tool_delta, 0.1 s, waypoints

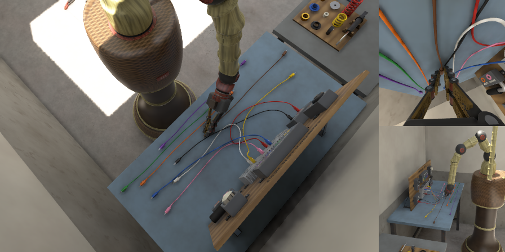R 47 1015 263, -30 66 -69, 70 -34 -63, 12. Base. Camera 1046, -4 96 27, 100 4 0

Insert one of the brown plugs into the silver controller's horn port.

R490506487501499501488 B500500500
